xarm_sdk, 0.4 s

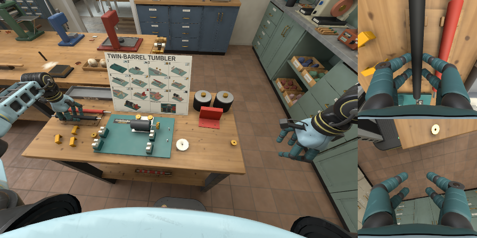R 326 -340 176, 0 0 -100, 98 -21 0, 35, tips 19 -26 131, 19 26 131, -19 26 131, -19 -26 131. L 484 566 46, 0 0 -100, 100 0 0, 16, tips 18 15 131, 19 -17 131, -19 -17 131, -19 15 131. Base. Camera 126 7 582, 58 4 -81, 8 -100 0
right.set_servo_cartesian([325.9, -340.1, 175.6, 180.0, 0.0, 77.7])
right.set_gripper_position(266)
right.move_thumb(18.6, -25.5, 130.6)
right.move_index(18.6, 25.7, 131.0)
right.move_middle(-18.6, 25.7, 131.4)
right.move_ring(-18.6, -26.0, 131.4)
left.set_servo_cartesian([483.6, 565.6, 46.1, -179.9, -0.3, 90.1])
left.set_gripper_position(119)
left.move_thumb(18.5, 14.9, 130.7)
left.move_index(18.6, -16.9, 130.9)
left.move_middle(-18.6, -16.8, 130.7)
left.move_ring(-18.6, 15.1, 130.6)
base.move(0.0, 0.0, 0.0)

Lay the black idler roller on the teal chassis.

right.set_servo_cartesian([325.8, -340.5, 175.4, 180.0, 0.0, 77.7])
right.set_gripper_position(265)
right.move_thumb(18.5, -25.5, 130.6)
right.move_index(18.6, 25.6, 131.0)
right.move_middle(-18.6, 25.5, 131.4)
right.move_ring(-18.6, -26.1, 131.3)
left.set_servo_cartesian([483.9, 565.5, 83.9, -179.8, -0.2, 90.0])
left.set_gripper_position(5)
left.move_thumb(18.5, -1.4, 123.5)
left.move_index(18.6, 7.4, 119.2)
left.move_middle(-18.6, 6.6, 119.5)
left.move_ring(-18.6, -7.2, 119.3)
base.move(0.0, 0.1, 0.0)
